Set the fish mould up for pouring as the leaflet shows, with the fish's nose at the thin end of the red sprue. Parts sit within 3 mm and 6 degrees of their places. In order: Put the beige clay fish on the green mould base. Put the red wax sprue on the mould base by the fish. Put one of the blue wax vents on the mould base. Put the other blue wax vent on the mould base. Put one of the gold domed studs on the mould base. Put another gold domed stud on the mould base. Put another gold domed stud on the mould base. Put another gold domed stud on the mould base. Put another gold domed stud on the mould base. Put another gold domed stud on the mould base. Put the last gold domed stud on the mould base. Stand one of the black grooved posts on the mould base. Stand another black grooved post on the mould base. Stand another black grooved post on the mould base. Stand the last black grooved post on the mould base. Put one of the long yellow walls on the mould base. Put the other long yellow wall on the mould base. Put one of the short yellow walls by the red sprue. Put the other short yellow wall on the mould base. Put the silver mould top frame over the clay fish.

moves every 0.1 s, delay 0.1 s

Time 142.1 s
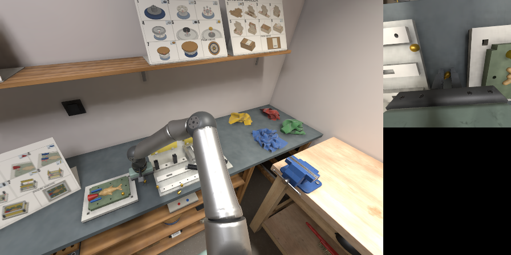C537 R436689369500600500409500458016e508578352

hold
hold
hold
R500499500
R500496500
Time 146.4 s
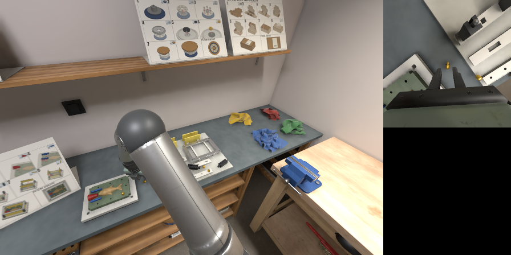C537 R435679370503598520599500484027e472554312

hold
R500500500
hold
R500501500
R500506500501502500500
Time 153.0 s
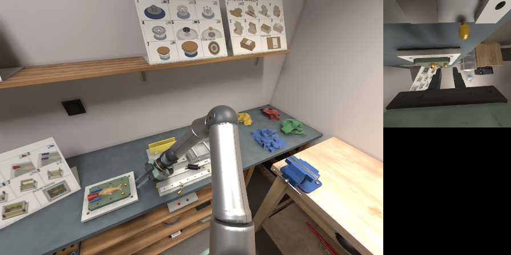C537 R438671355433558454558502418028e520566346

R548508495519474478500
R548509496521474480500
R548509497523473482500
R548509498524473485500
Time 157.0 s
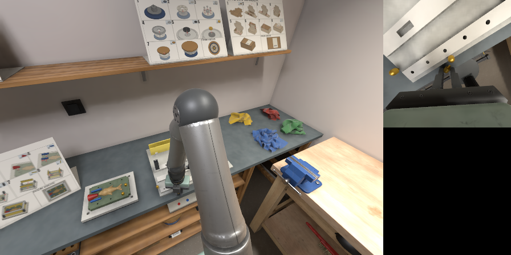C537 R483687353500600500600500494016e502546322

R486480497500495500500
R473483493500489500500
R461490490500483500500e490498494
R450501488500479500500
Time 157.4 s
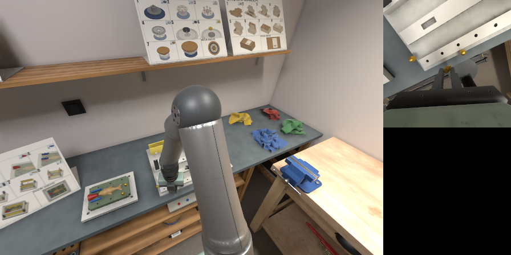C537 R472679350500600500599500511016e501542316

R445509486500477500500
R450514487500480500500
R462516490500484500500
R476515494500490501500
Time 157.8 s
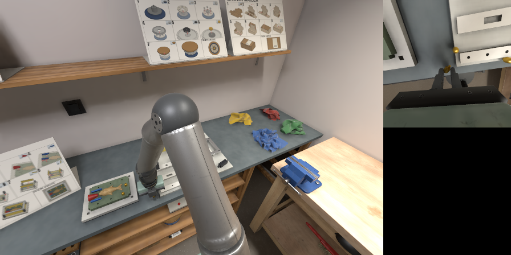C537 R451685345501600500592499540016e488548318

R487512496500495501500
R495508498
R499504500
R501502501500500500500
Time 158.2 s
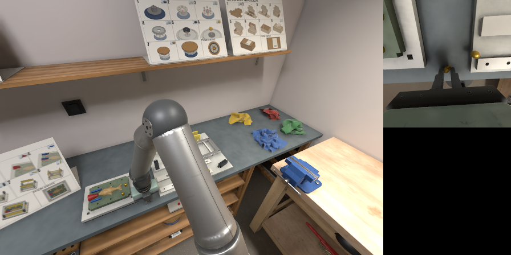C537 R447688344500600500590500544016e485551320

hold
hold
hold
R500500500500500500511
hold
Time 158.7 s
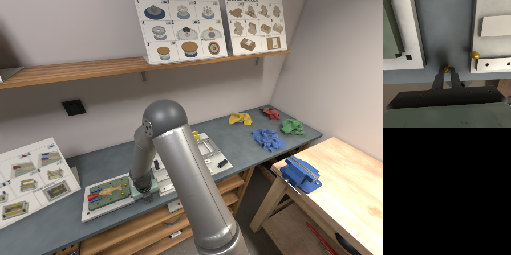C537 R447689344500600500590500544016e485551320

hold
hold
R500499500
R500496500
R500491500
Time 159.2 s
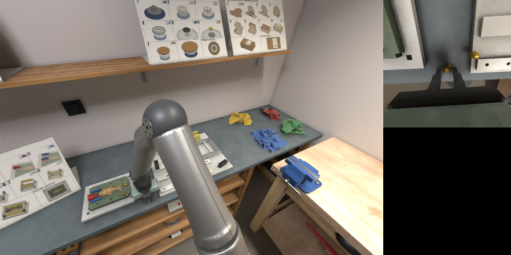C537 R447688344500600500590500544027e485551320

R500484500
R500482500
R500484499
R500489500
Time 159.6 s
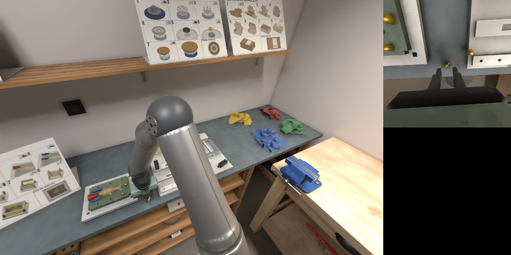C537 R447682344500600500590500544027e488548317

R500495500
hold
hold
R499500501502506501500
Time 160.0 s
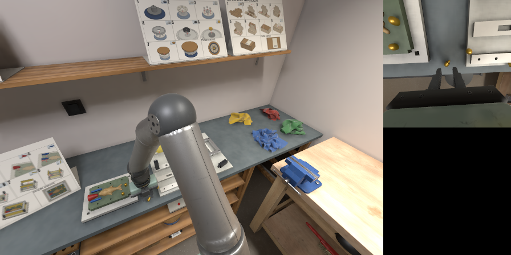C537 R447680344500600500590500544027e490546316

R499500501504513501500
R498499500506521501500
R498499501508528501500
R498499501509531501500
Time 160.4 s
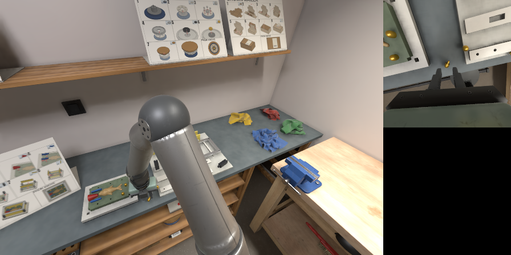C537 R447680344500600509599499515027e484544309

R498499501509530501500
R499499501507524500500
R500500500505516500500
R500500501503508500500
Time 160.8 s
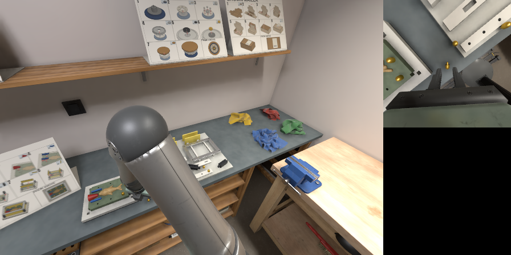C537 R446679345504598518598500480027e477544300

hold
R500500500
hold
R500501500
R500506500
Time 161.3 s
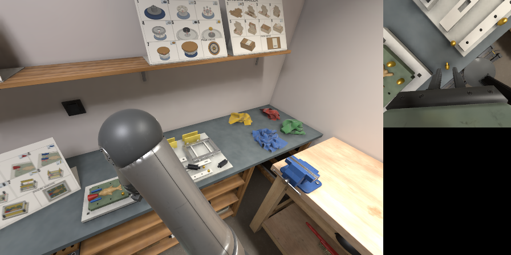C537 R446679345505598520597500476027e475544298

R500511500
R501516500500501500500
R501519500
R500515499
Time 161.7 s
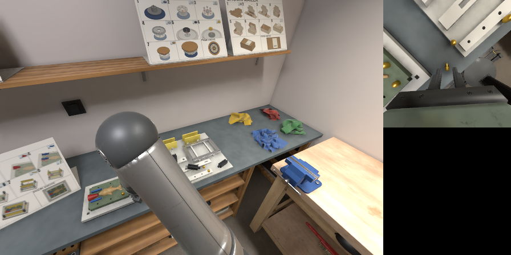C537 R446685345505598520597500475027e470549300

R499508500
R500503500
hold
R500500500500500500473
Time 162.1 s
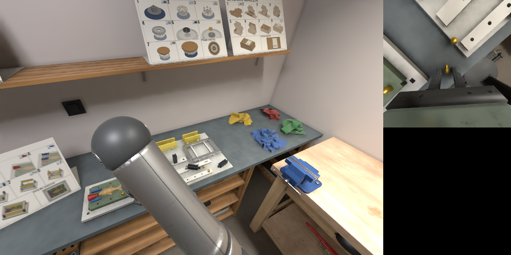C537 R446688345505598520597500475027e469550301

R500500500
hold
hold
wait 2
R499495499498497500500
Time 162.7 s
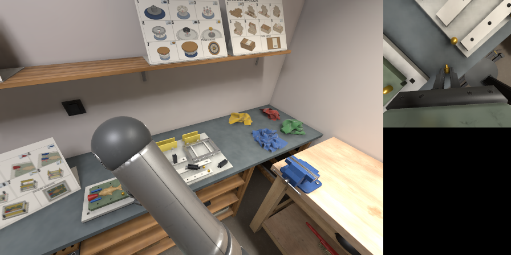C537 R446688345505598520597500475013e468550301

R497489498496493500500
R493484497493486500500
R489483496489478500500
R486484495485471499500
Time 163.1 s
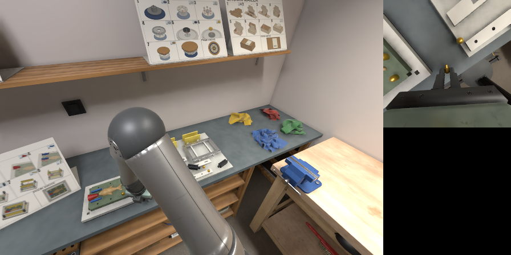C537 R444683343502599513600499492013e475547304

R485487494483467498500
R485490493482465496500e516514534
R486492494483465494500e505520531
R487494495484465491500
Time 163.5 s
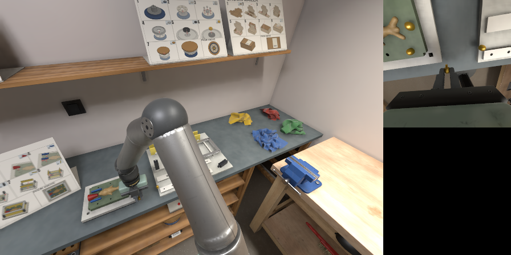C537 R437677340509599487588498548013e485551321

R488496495485465489500
R489497496488465487500
R489497497490465486500
R489497498492465484500
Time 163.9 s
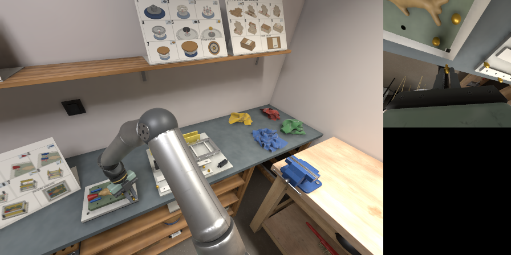C537 R432675339533592479555499583013e478560326

R489497500494465483500
R489496501496465483500
R488495502499465482500
R487495503502465482500
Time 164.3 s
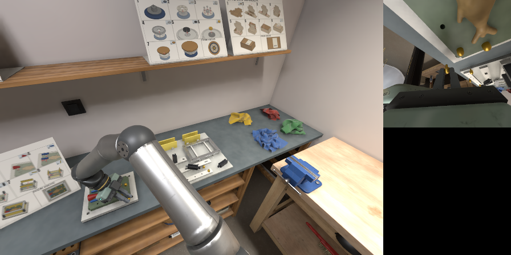C537 R427673339565576502497499600013e459575322

R486495504504464482500
R485495505506464483500
R483495504509465484500
R482496504511465486500e482504473
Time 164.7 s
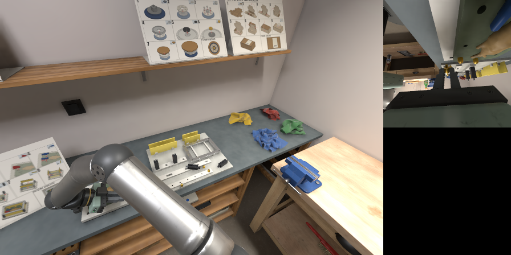C537 R421671341571558540451499587013e450579313

R481498504512464487500e486502475
R479499505514464489500
R478500503515465491500
R479501502515467493500
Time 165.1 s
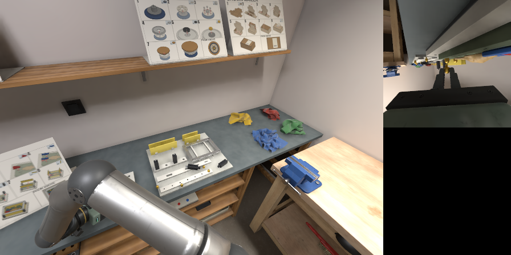C537 R411670343542531586410499544013e442581298

R481503501513471496500
R486505500509479498500
R492505500506487498500
R497503500503493499500
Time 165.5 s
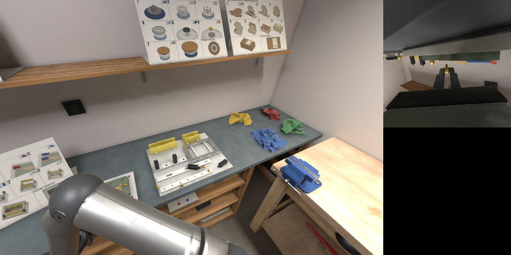C537 R404671343513516598401500514013e439582292

R499501499
hold
hold
R500503501
R500505501
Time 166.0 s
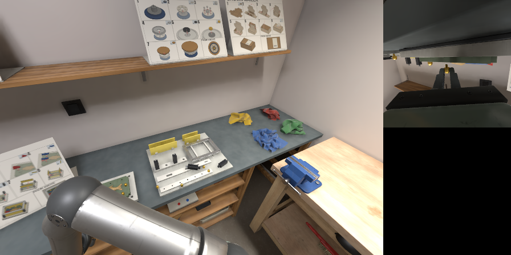C537 R404672343510514599400500510013e438583291

R499507500501501500500
R499508500
R500507500
R501506500
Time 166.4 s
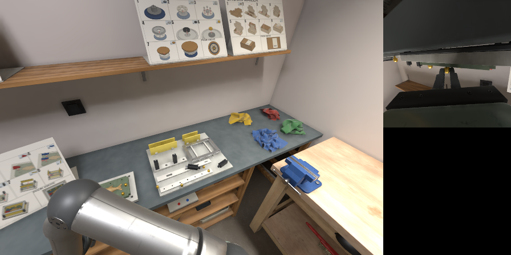C537 R403675343511513599401500511013e437587291

hold
R500501500
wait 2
R500500500500500500510
R500500500499500500508
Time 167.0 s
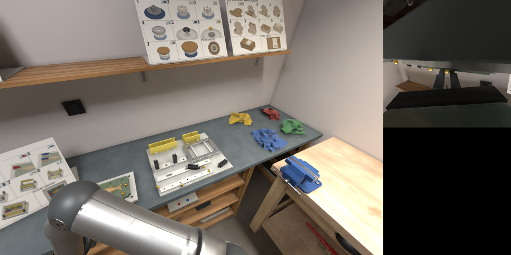C537 R403676343510513599401500511013e437587291

R500500501
R500500501500500500500
hold
hold
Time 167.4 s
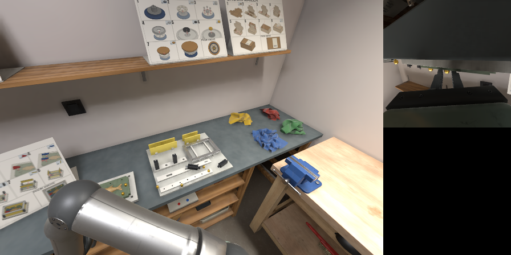C537 R403676343510514598401500511021e437587291

R501494500e503495504
R503487501498500501500
R510484504492501501500
R520485508485503502506
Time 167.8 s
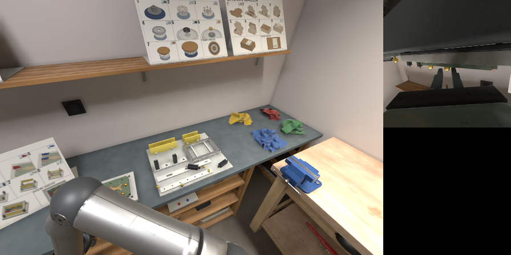C537 R404674343510515598401499511021e438584293

R533490514475505504500
R543497517467506505500
R549502517463506506500
R551505516461507507500
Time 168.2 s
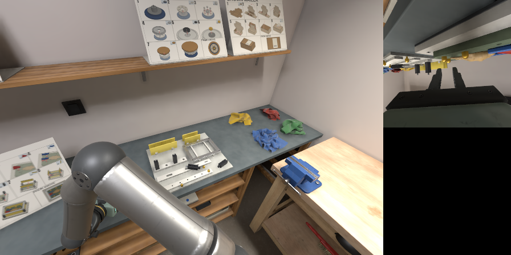C537 R420670350515555582402499518027e463558307

R551507515460507508500
R549507514460507510500e567476526
R546507514462507511500e560486524
R541506513467506511500e554498528
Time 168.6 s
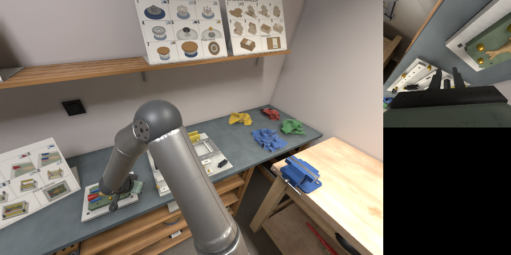C537 R440672355513590542404501528027e486547316

R531505511474505509500e547506530
R522503508481504507500
R511502503490502504500
R503501501
